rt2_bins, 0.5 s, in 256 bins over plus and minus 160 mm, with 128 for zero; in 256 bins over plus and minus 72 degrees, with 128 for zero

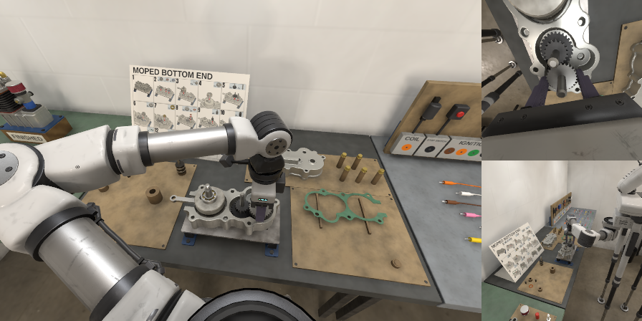R 558 -4 923, 0 0 -100, 100 1 0, 54. Base. Camera 251 10 1389, 70 8 -71, 12 -99 0

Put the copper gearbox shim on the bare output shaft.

0 128 128 128 128 128 128 95 128 128 128
